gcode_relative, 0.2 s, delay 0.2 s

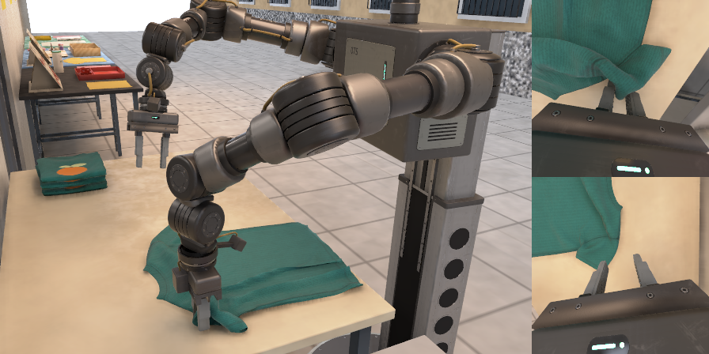R 621 -119 202, 14 28 -95, 98 11 18, 45. L 580 246 14, 0 0 -100, -11 99 0, 19. Base. Camera 701 972 583, -30 -88 -36, -95 31 1

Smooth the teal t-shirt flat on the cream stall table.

T2 G91 G1 X0.0 Y0.1 Z-0.9 A0.0 B0.0 C0.0 S1.0
